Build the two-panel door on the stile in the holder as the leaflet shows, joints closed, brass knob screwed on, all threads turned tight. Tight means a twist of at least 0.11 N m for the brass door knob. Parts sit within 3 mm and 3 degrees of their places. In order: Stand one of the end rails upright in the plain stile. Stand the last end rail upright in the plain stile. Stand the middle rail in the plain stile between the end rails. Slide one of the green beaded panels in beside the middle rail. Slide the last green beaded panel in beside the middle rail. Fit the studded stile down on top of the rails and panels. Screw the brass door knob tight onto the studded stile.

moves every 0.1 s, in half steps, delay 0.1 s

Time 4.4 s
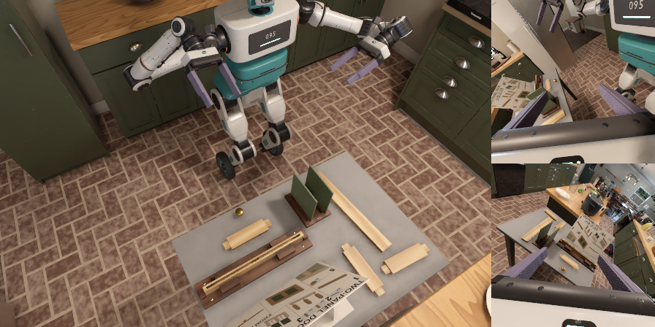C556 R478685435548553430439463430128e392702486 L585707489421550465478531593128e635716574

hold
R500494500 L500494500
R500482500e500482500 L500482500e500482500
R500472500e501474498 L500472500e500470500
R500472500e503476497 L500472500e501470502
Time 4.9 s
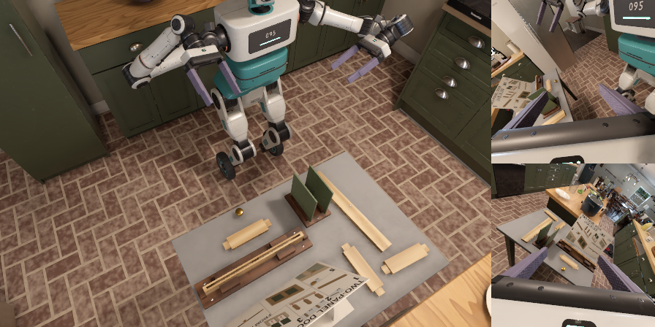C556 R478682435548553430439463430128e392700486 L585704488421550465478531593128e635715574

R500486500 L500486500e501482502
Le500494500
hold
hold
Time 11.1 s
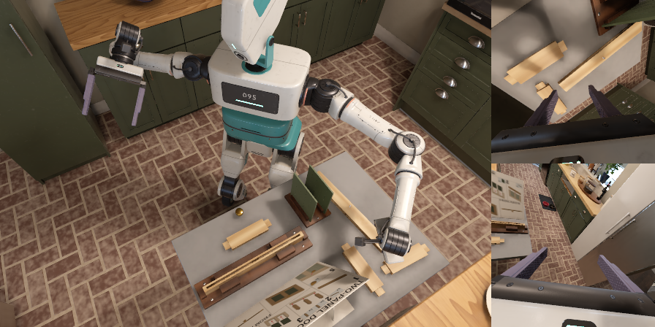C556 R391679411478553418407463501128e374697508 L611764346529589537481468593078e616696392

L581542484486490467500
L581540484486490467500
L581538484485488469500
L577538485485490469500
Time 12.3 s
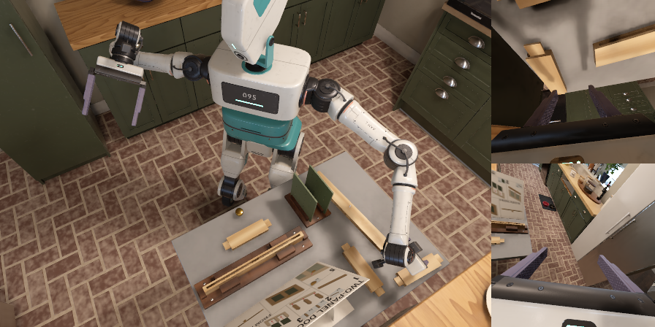C556 R391680411478553418407463501128e374697508 L644780340561574527459500591078e614703390

L526500469500498500500
L536502460
L531500464
L520498475
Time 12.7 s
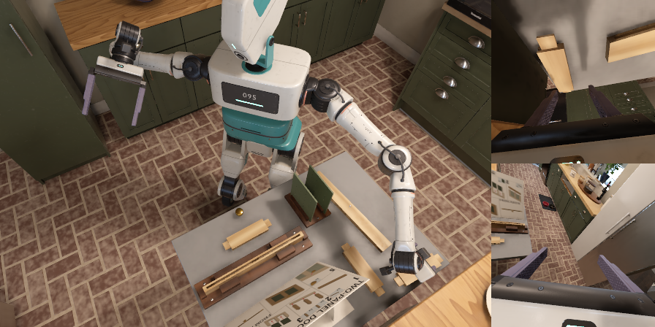C556 R391680411478553418407463501128e374697508 L649780334560574528458500591078e608706385

L509500489499500498500
hold
L501500498
hold
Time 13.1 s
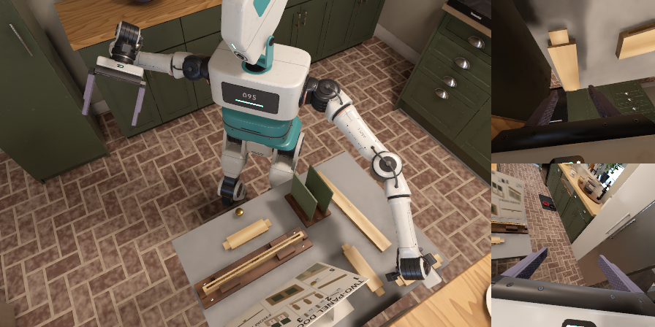C556 R391680411478553418407463501128e374697508 L652780330561574529458500591078e602708382

hold
L504494522497496505500
L513488544496492507503
L530488564493486511500
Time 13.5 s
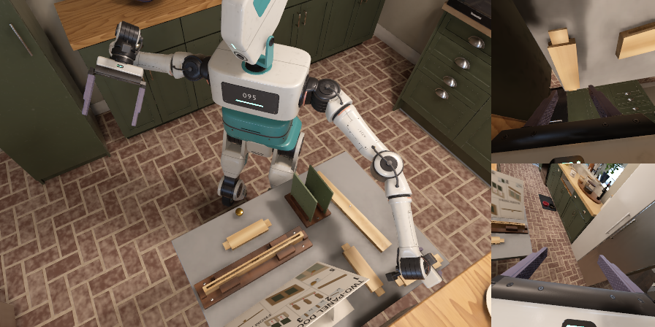C556 R391680411478553418407463501128e374697508 L652780332560575529457500590078e605706384

L538492572491482513500
L537496562493482512500
L529500541497488509500
L515502521499494504500
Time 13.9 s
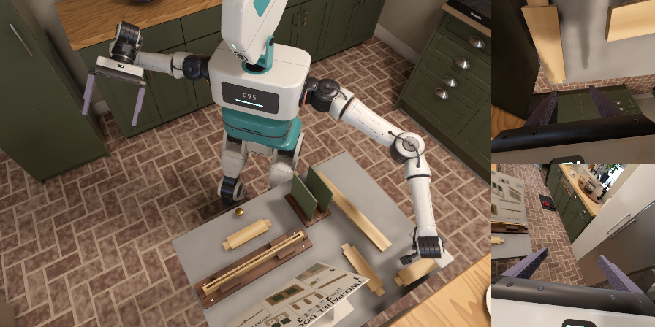C556 R391679411478553418407463501128e374697508 L660778346550581530447501585081e621701397

hold
hold
B500500499
B500500489
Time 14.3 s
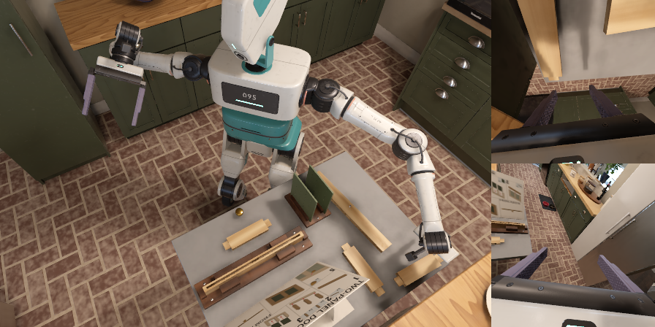C556 R391680411478553418407463501128e374697508 L662778348548582531444501583081e623701399

B500500472
R499500502 L498500499 B500500456
L497500497 B500500449
B500500453
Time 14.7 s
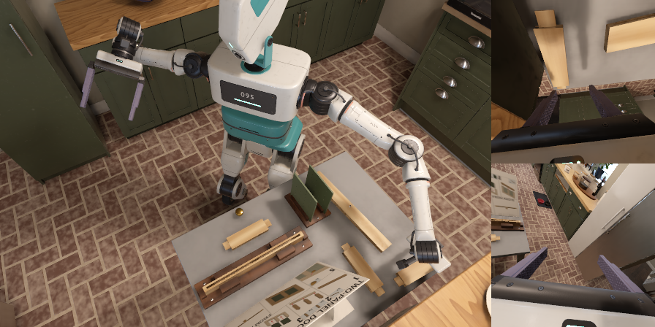C556 R386679420472553420408463508128e377697519 L651778337550582528451500587081e616701390

R500500500 B500500467
L502500501
R501500498 L505500503
hold
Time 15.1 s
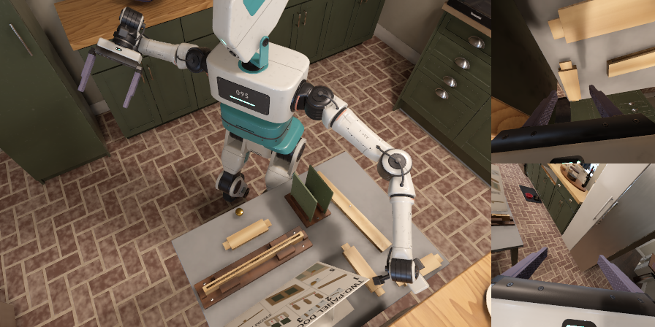C556 R381679433464553423409463517128e381697532 L635778323553582523460500592081e606701380

hold
hold
L501510504499496502500
L502518506497494505500
